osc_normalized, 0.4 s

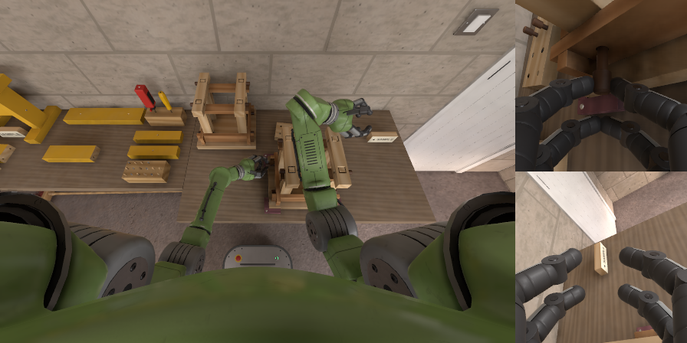R 514 -338 351, 22 -88 -43, -87 3 -50, 30, tips 18 -23 147, 18 23 146, -18 23 147, -18 -23 146. L 522 -26 51, 53 -66 -54, -71 1 -71, 10, tips 18 13 146, 18 -13 146, -18 -6 143, -18 6 143. Base. Head 0 63. Camera 96 0 817, 45 0 -89, 0 -100 0

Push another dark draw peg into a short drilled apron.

[0.000, 0.000, 0.000, 0.000, 0.000, 0.000, 0.52, 0.000, 0.000, 0.000, 0.000, 0.000, 0.000, 0.000, 0.000, 0.000, 0.000, 0.000, 0.000, 0.001, -0.069, -0.004, 0.000, 0.000, 0.000, 1.00, 0.000, 0.000, 0.000, 0.000, 0.000, 0.000, 0.000, 0.000, 0.000, 0.000, 0.000, 0.000, 0.000, 0.000, 0.000, 0.000, 0.000]
